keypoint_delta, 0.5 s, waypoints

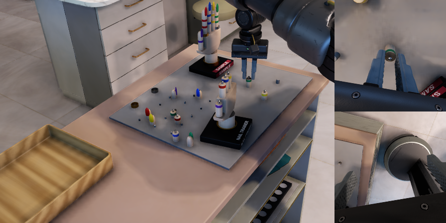R 550 448 1175, 0 100 0, 98 0 -21, 110. L 218 655 1159, 0 100 0, -97 0 26, 17. Camera 708, -5 56 83, 100 8 0

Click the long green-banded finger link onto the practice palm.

R500500500 L499489499517500496484500504
